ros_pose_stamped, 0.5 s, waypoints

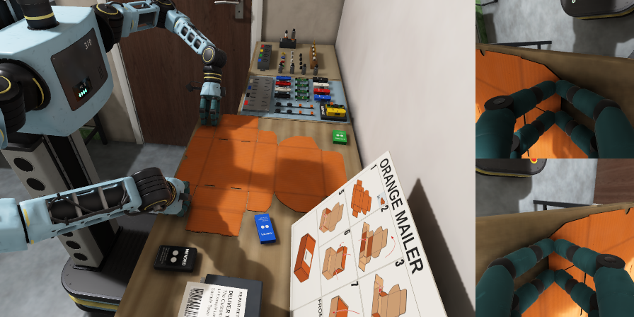R 386 -173 18, 0 59 -80, 0 80 59, 0, tips 19 -7 131, 19 6 130, -19 6 130, -19 -7 130. L 388 187 19, -1 -60 -80, 0 80 -60, 0, tips 19 7 132, 19 -6 130, -19 -6 130, -19 7 130. Base. Camera 613 -686 634, -11 74 -66, 99 14 0
right_pose: {position: {x: 0.3858, y: -0.1728, z: 0.0180}, orientation: {x: -0.001, y: -0.950, z: -0.313, w: 0.001}}
right_gripper: {position: 0.0000}
right_thumb: {thumb_x: 0.0186, thumb_y: -0.0070, thumb_z: 0.1313}
right_index: {index_x: 0.0186, index_y: 0.0062, index_z: 0.1300}
right_middle: {middle_x: -0.0186, middle_y: 0.0058, middle_z: 0.1300}
right_ring: {ring_x: -0.0186, ring_y: -0.0068, ring_z: 0.1303}
left_pose: {position: {x: 0.3875, y: 0.1870, z: 0.0185}, orientation: {x: -0.004, y: -0.949, z: 0.314, w: 0.003}}
left_gripper: {position: 0.0000}
left_thumb: {thumb_x: 0.0186, thumb_y: 0.0071, thumb_z: 0.1316}
left_index: {index_x: 0.0186, index_y: -0.0062, index_z: 0.1300}
left_middle: {middle_x: -0.0186, middle_y: -0.0059, middle_z: 0.1303}
left_ring: {ring_x: -0.0186, ring_y: 0.0066, ring_z: 0.1302}
base: {forward: 0.0000, left: 0.0000, turn_left: 0.000}

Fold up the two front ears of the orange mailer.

right_pose: {position: {x: 0.3856, y: -0.1689, z: 0.0265}, orientation: {x: -0.002, y: -0.949, z: -0.316, w: 0.000}}
right_thumb: {thumb_x: 0.0186, thumb_y: 0.0028, thumb_z: 0.1277}
right_index: {index_x: 0.0186, index_y: -0.0002, index_z: 0.1269}
right_middle: {middle_x: -0.0186, middle_y: -0.0013, middle_z: 0.1270}
right_ring: {ring_x: -0.0186, ring_y: 0.0005, ring_z: 0.1271}
left_pose: {position: {x: 0.3871, y: 0.1833, z: 0.0271}, orientation: {x: -0.002, y: -0.948, z: 0.318, w: 0.002}}
left_gripper: {position: 0.0004}
left_thumb: {thumb_x: 0.0186, thumb_y: -0.0031, thumb_z: 0.1277}
left_index: {index_x: 0.0186, index_y: 0.0012, index_z: 0.1269}
left_middle: {middle_x: -0.0186, middle_y: 0.0004, middle_z: 0.1275}
left_ring: {ring_x: -0.0186, ring_y: -0.0005, ring_z: 0.1272}
base: {forward: 0.0002, left: -0.0001, turn_left: 0.000}
